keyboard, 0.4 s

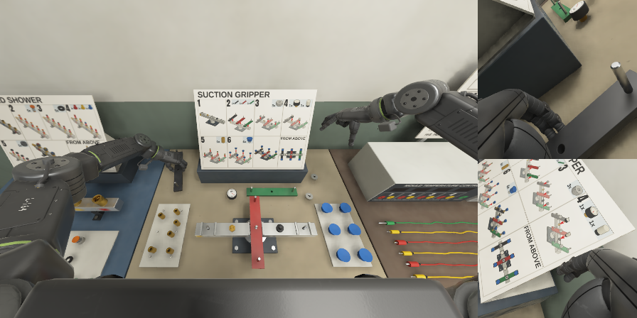R 322 367 384, 0 100 0, -64 0 77, 81, tips 13 -11 103, 20 89 104, 5 90 105, -9 34 56, -18 33 50. L -287 629 422, 0 100 0, -99 0 -17, 30, tips 13 -17 105, 19 -60 105, 5 -60 105, -8 -33 51, -18 -33 46. Base. Head 0 52. Camera 649, 0 79 61, 100 0 0

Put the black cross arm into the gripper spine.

L> a1 r78 x15 ring 0 0 -3 little 0 0 -1
